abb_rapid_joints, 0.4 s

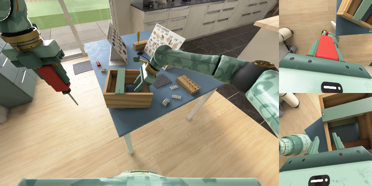R joints 86 20 -92 76 124 -68 -27, 524 15 221, -4 54 -84, 100 7 0, 45. L joints 128 60 -108 116 149 -114 101, 392 279 388, -3 -2 -100, 17 -99 2, 42. Torso joints 383. Base. Head 0 50. Camera 128 0 635, 64 0 -77, 0 -100 0
T_ROB_R: MoveAbsJ [85.9,20.1,-91.9,76.4,124.2,-67.7,-26.6], vmax, fine, tool0;
T_ROB_R: g_MoveTo 44.8;
T_ROB_L: MoveAbsJ [127.8,60.3,-107.8,116.3,148.5,-113.7,101.4], vmax, fine, tool0;
T_ROB_L: g_MoveTo 41.8;
Set_torso [382.6];
Set_base [0.0,0.0,0.0];
Set_head [-0.1,50.1];

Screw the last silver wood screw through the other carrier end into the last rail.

T_ROB_R: MoveAbsJ [84.3,17.3,-93.4,73.4,123.1,-64.4,-27.5], vmax, fine, tool0;
T_ROB_L: MoveAbsJ [127.8,60.3,-107.7,116.3,148.6,-113.7,101.3], vmax, fine, tool0;
T_ROB_L: g_MoveTo 31.8;
Set_base [0.1,-0.1,0.0];
